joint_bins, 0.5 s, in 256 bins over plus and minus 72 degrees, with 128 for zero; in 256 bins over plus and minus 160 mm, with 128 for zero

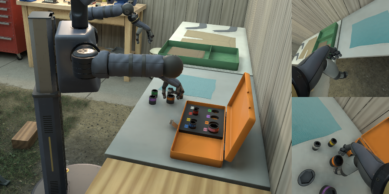R joints 92 14 -106 107 50 -83 107, 507 19 38, 0 -1 -100, 99 -10 0, 54, tips 15 12 125, 24 81 125, 6 82 126, -10 40 66, -21 39 60. L joints 68 101 -55 117 86 -65 23, 435 469 204, 0 -1 -100, -100 -6 0, 60, tips 15 -9 124, 21 -84 126, 4 -85 125, -12 -85 122, -28 -87 109. Torso joints 614. Base. Camera 73 -1358 726, 19 88 -44, 98 -19 5

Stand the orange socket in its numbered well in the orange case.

128 129 128 128 128 129 128 55 128 132 128 128 120 128 128 115 128 128 128 128 128 128 128 128 127 129 128 127 127 129 160 128 128 128 128 128 128 128 128 128 128 128 128 128 128 128 128 128 128 128
